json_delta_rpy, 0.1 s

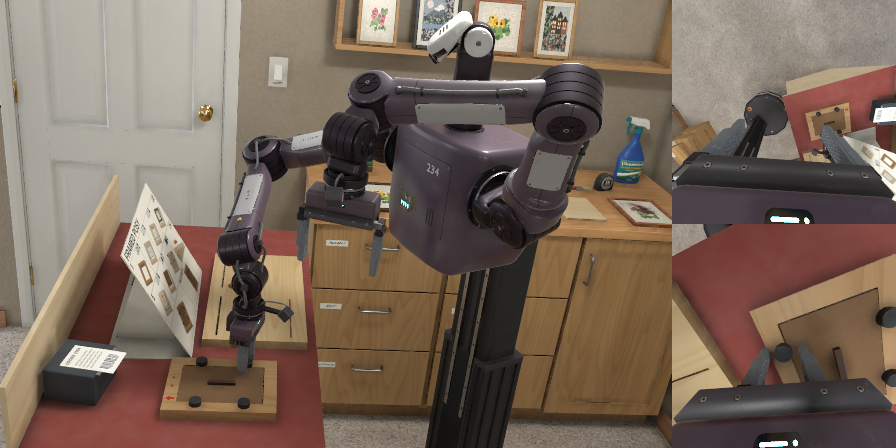R 418 -178 37, 0 0 -100, 65 76 0, 42. L 424 182 469, 0 0 -100, 70 -71 0, 110. Base. Camera 985 1108 1020, -47 -78 -41, -88 47 9

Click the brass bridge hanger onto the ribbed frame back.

{"right": {"position": {"x": -1.3, "y": -2.8, "z": 5.1}, "rotation": {"roll": 0.0, "pitch": 0.0, "yaw": 0.5}}}
